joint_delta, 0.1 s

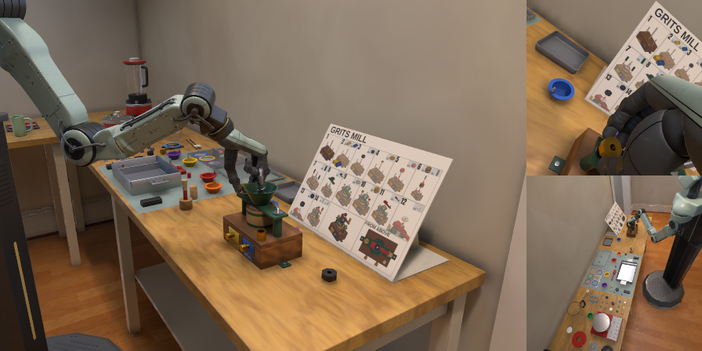R joints 92 27 90 25 -89 -39, 153 -619 928, 0 -1 -100, 67 -74 0, 20, tips 19 36 148, 30 76 150, 9 75 150, -14 51 68. Torso joints 661. Base. Camera -873 -936 1327, 91 24 -33, 25 -97 0

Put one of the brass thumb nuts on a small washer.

R487484529452519574485t501512497i499494498m500495498r500500500 B500500500
